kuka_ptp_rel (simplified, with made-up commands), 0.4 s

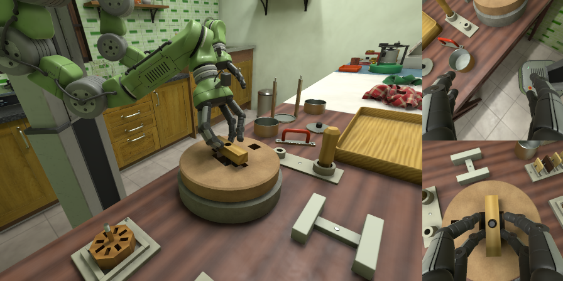R joints -6 -31 66 84 106 129 -84, 470 -277 132, 27 -44 -86, -84 -54 1, 39, tips 18 -27 147, 18 27 147, -18 20 150, -18 -19 149. L joints 11 -17 61 79 153 154 120, 478 136 159, 14 -54 -83, -99 -1 -16, 126, tips 18 74 147, 18 -74 147, -18 -74 147, -18 74 147. Torso joints 795. Base. Camera 463 -733 366, -6 89 -45, 100 4 -5

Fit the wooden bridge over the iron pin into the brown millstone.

R: PTP_REL {A1 -0.38, A2 0.23, A3 -1.83, A4 0.60, A5 0.96, A6 -2.06, A7 2.13}
R: GRIP(38.9)
